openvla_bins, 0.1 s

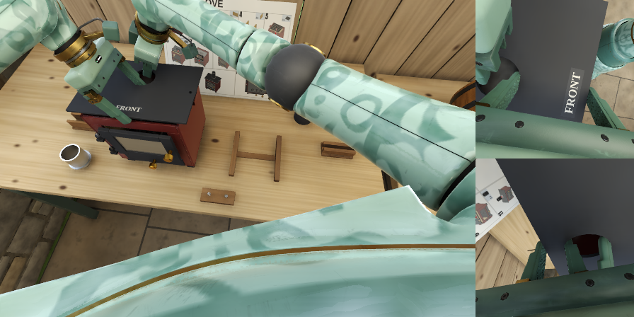R -227 -236 577, -41 25 88, -13 94 -32, 28. L -242 -133 518, 41 49 77, -13 86 -49, 98. Base. Head -14 64. Camera 655, 0 -44 -90

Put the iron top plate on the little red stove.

128 128 128 128 128 128 0 128 128 128 128 128 128 203 128 128 128 128 128
